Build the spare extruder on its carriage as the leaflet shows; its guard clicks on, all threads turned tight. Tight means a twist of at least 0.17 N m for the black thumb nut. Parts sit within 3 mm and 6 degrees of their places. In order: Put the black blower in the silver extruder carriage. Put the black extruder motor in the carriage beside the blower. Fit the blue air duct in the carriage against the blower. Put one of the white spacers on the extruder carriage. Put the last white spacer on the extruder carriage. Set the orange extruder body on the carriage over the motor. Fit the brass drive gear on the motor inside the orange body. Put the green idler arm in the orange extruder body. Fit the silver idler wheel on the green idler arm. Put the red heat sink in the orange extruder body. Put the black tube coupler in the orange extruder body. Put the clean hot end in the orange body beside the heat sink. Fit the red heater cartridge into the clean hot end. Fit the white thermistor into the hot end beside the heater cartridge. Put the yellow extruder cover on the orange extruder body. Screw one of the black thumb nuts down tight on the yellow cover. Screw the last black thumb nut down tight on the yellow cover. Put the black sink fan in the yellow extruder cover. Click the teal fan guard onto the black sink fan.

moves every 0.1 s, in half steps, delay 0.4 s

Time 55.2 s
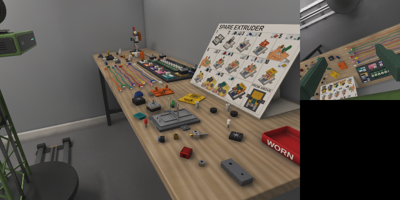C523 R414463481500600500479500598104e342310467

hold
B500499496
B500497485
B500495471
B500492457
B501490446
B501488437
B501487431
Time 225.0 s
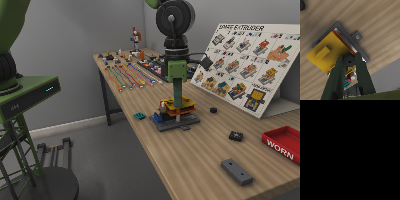C523 R515568385500600500490500400020e450411407

R500498500500420500500
R500496500500420500500
R500498500502420499500
R500498500502420499500
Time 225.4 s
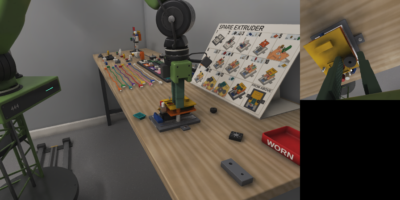C523 R515568385500600500524500403029e450411407

R499500498500418500500
R500500500499418498500
R502500499499420498500
R500500500500420500500
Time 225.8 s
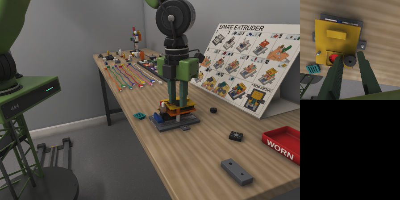C523 R515567385500600501575500434029e450411407

R500502500500420500500
R500500500500420500500
R500500500500420500500
R501500502500420500500
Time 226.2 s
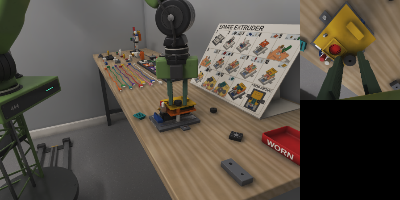C523 R515567385501600501600499491029e449411407

R500500500499420498500
R500500500499420498500
R500500500500420500500
R500500500500420500500
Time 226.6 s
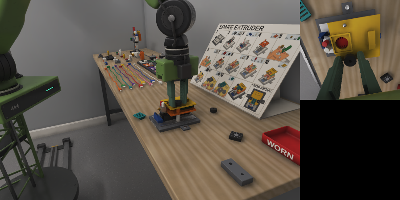C523 R515567385500600501587499550029e450411407

R500500500500420500500
R500500500500420500500
R501502502500420500500
R500500500500420500500
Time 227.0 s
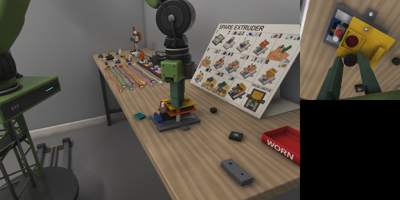C523 R516567385500600501541499591029e450411407

R500500500499420498500
R500500500499420498500
R500500500500418500500
R500500500500418500500
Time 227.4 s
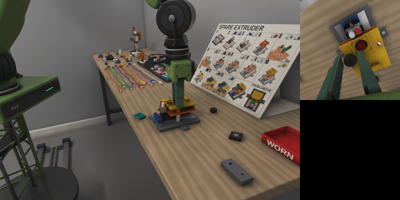C523 R516567385500600501481499598029e450411407

R500500500500420500500
R500500500500420500500
R500500500500420500500
R500500500500420500500
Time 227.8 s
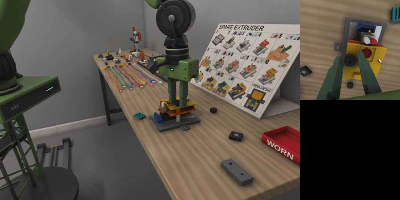C523 R516567385500600501427500568029e450411407

R500500500499420498500
R500500500500420497500
R498498501500420500500
R500500500500440500484
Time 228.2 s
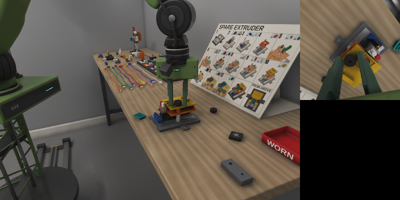C523 R515567385500600501401500514029e450411407

R500502500500502500500
R499500498500558500500
R500500500500578500500
R500500500501582502500
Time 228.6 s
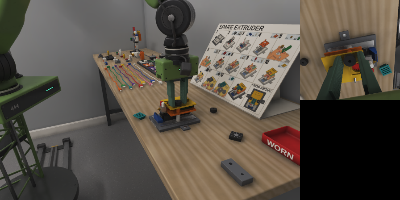C523 R515567386500600500410500456029e450411407

R500500500501582502500
R500500500500580500500
R500500500500580500500
R500500500501580502500
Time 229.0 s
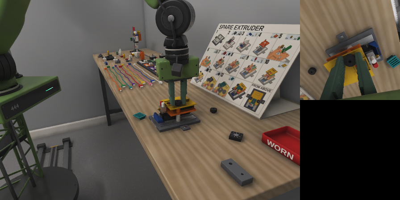C523 R515567385501600501400501494022e450411407

R500500500501580502500
R500500500501580502500
R500500500501580502500
R500500500501580502500
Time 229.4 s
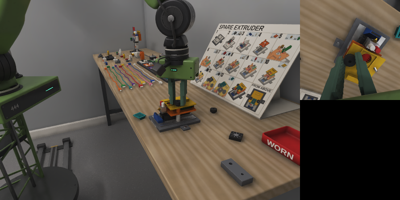C523 R516568385501600501415500553021e450411407

R500500500501582502500
R500500500501582502500
R500500500501580502500
R500500500501580502500
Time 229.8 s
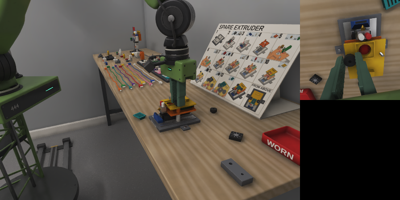C523 R516568385501600500462500592021e450411407

R500500500500580500500
R500500500500580500500
R500500500502580499500
R500500500500580500500
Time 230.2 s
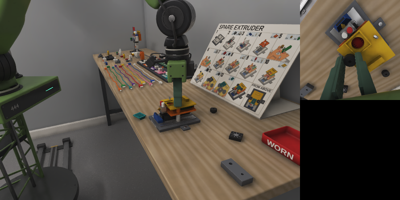C523 R516568385500600500523500597021e450411407

R500500500500580500500
R500500500500582500500
R500500500501582502500
R500500500501580502500
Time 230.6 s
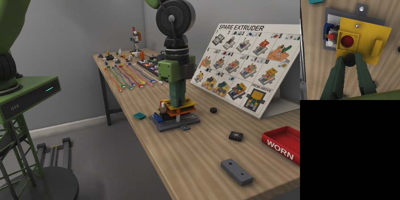C523 R516568385500600500575500566021e450411407

R500500500500580500500
R500500500500580500500
R500500500500580500500
R500500500500580500500
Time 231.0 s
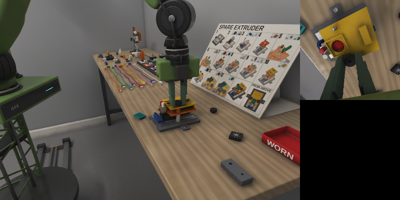C523 R515568385500600501600500510021e450411407

R500500500501580502500
R500500500501580502500
R500500500501580502500
R500500500501580502500
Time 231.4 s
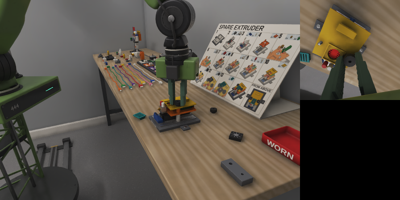C523 R515568385501600500587500450021e450411407

R500500500501580502500
R500500500500582500500
R500500500500566500500
R500500500500532500500
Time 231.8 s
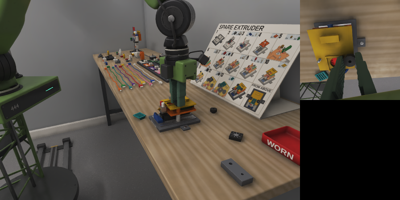C523 R515568385500600500542500409021e450411407

hold
hold
R500500500500466500510
R500500500500432500508
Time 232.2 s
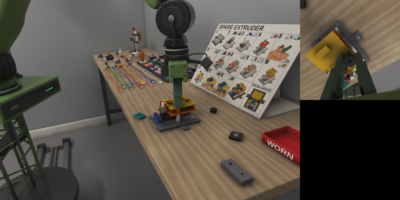C523 R515568385500600500491500400021e450411407

R500500500500420500500
R500500500500420500500
R500500500500420500500
R500500500500418500500
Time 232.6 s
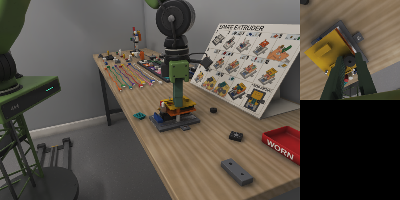C523 R515568385500600500508500400025e450411407

R500500500502420499500
R500500500502420499500
R499500498499420498500
R500500500499420498500
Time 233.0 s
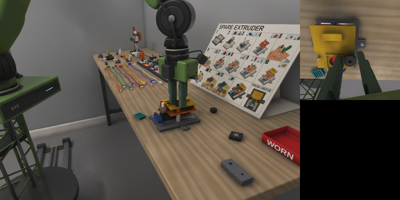C523 R515568385500600500565500424030e450411407

R500498500500420500500
R502500499500420500500
R500500500500420500500
R500500500500420500500
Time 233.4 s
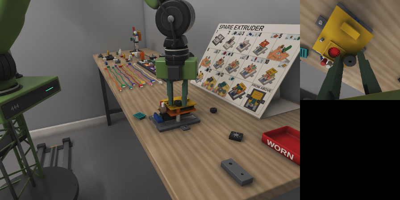C523 R515568385501600501597499475030e450411407

R500500500499418498500
R500500500499418498500
R501500502500420500500
R501500502500420500500
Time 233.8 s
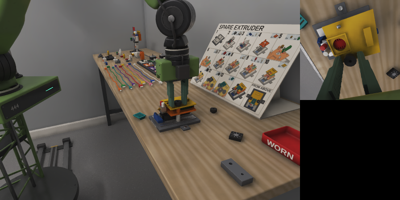C523 R515568385500600501593499536030e450411406

R500500500500420500500
R500500500500420500500
R500500500500420500500
R500500500499420498500
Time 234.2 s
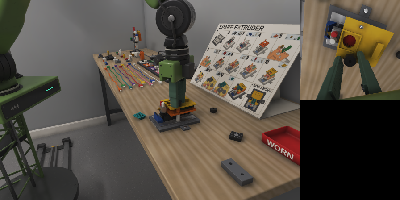C523 R516568385500600501555499584030e450411407

R500500500499420498500
R500500500500420500500
R500500500500420500500
R500500500500420500500
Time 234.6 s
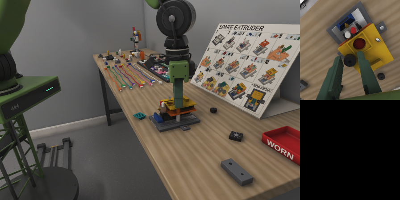C523 R516568385500600501496499600030e450411407

R500500500500420500500
R500500500500420500500
R500500500499420498500
R500500500499420498500
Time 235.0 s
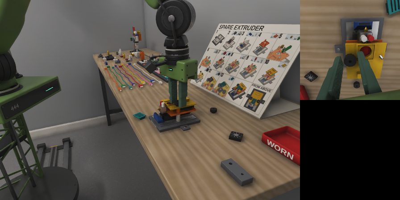C523 R516568385500600501439500579030e450411407

R500500500500420500500
R500500500500420500500
R500500500500420500500
R498498501500418500500
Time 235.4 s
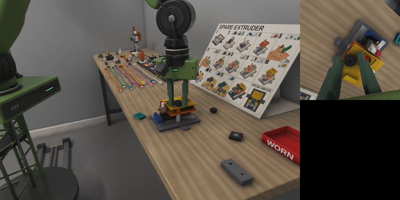C523 R516568385500600500404500529030e450411407

R500500500500440500483
R500500500500502500500
R500500500500556500500
R500500500500578500500
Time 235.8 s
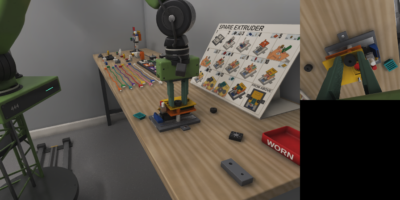C523 R515567385500600501405500468030e450411407

R500500500500582500500
R500500500500582500500
R500500500500580500500
R500500500500580500500
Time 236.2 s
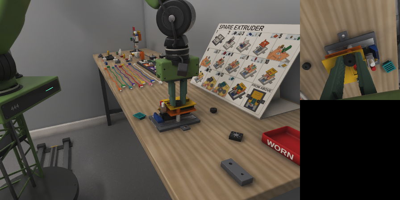C523 R515568385500600501402500478022e450411407

R500500500500580500500
R500500500501580502500
R500500500501580502500
R500500500500582500500
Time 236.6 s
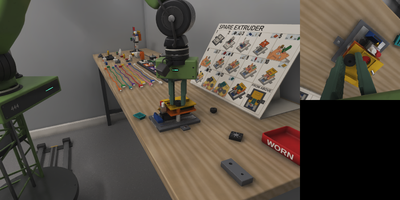C523 R516568385500600500408500539021e450411407

R500500500501582502500
R500500500501580502500
R500500500500580500500
R500500500500580500500
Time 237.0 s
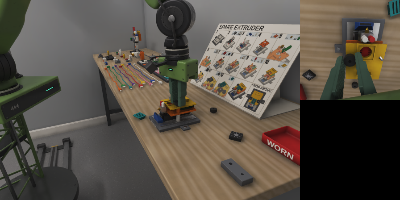C523 R516568385501600500448500585021e450411407

R500500500501580502500
R500500500501580502500
R500500500500580500500
R500500500500580500500
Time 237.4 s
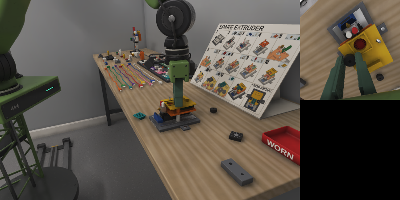C523 R516568385500600500508500600021e450411407

R500500500500580500500
R500500500500582500500
R500500500500582500500
R500500500500580500500
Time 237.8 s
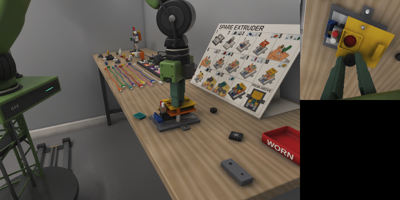C523 R516568385500600500564500577021e450411407

R500500500500580500500
R500500500500580500500
R500500500500580500500
R500500500501580502500
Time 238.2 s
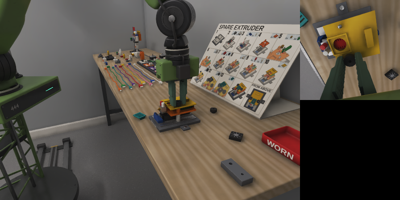C523 R516568385500600500597500525021e450411407

R500500500501580502500
R500500500500580500500
R500500500500580500500
R500500500500580500500
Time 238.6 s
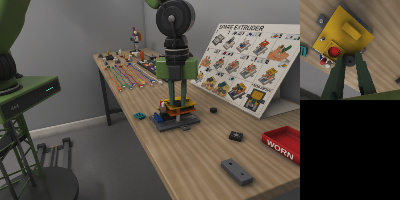C523 R515568385500600500593500465021e450411407

R500500500500580500500
R500502500501582502500
R500502500501582502500
R500502500500564500500
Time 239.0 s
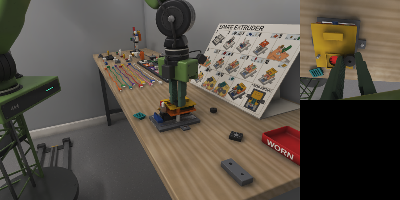C523 R515568385500600500556500417021e450411407

R500500500500532500500
hold
hold
R500500500500466500510
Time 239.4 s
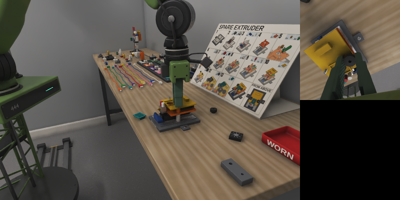C523 R515568385500600500498500400021e450411407

R500500500500430500508
R500500500500420500500
R500500500500420500500
R500500500500420500500
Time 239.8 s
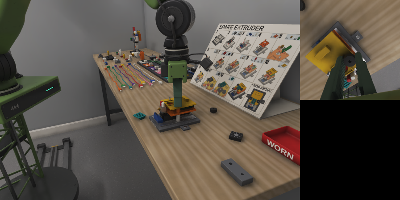C523 R515568385501600500494500400021e450411407

R500500500500420500500
R500500500500420500500
R500500500500420497500
R502500499500420497500
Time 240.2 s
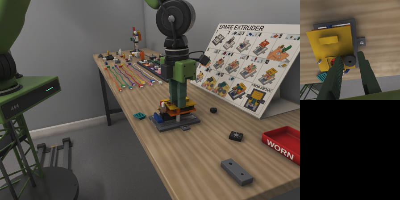C523 R515568385500600501552500415029e450411407

R499500498500418500500
R500500500498418501500
R500500500500420500500
R500500500500420500500
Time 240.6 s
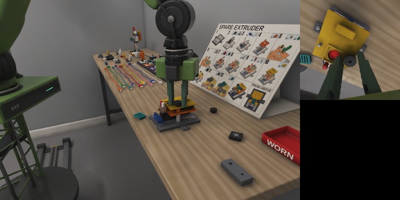C523 R515568385501600501592499460029e450411407

R500500500500420500500
R501500502500420500500
R502500499499420498500
R500500500499420498500
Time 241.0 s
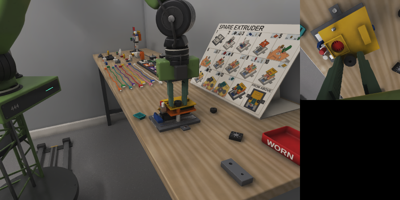C523 R515568385500600501598500522029e450411407

R498500501500420500500
R500500500500420500500
R502500499500420500500
R500500500500420500500
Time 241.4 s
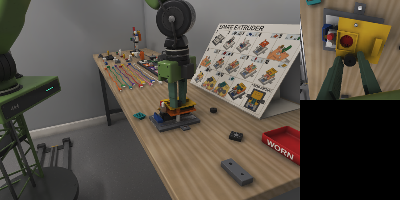C523 R516568385501600500567499574029e450412407

R500500500500420500500
R500500500500420500500
R500500500500420500500
R501500502500420500500
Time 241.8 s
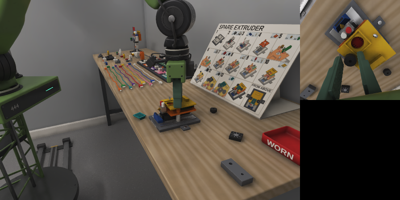C523 R516568385500600500512499599029e450411407

R500500500499420498500
R500500500499420498500
R500500500500420500500
R498500501500418500500
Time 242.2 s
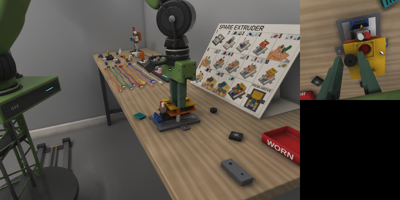C523 R516568385500600501452499588029e450412407

R498500501500418500500
R500500500500420500500
R500500500500420500500
R500500500500420500500
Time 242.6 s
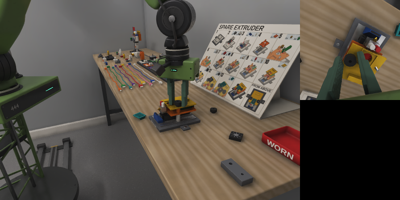C523 R516568385500600500410500543029e450412407

R500500500502420499500
R500500500502440499484
R500500500500502500500
R500500500500558500500
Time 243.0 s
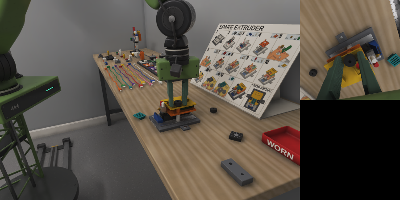C523 R515568385500600500402500483029e450412407

R500500500500578500500
R500500500500582500500
R500500500500582500492
R500500500500580500500
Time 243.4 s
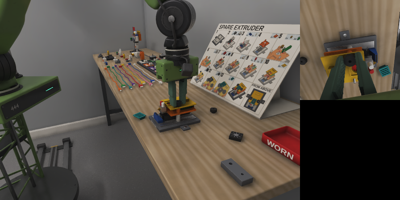C523 R515568386500600501407501464021e450412407

R500500500501580502500
R500500500501580502500
R500500500501580502500
R500500500501580502500
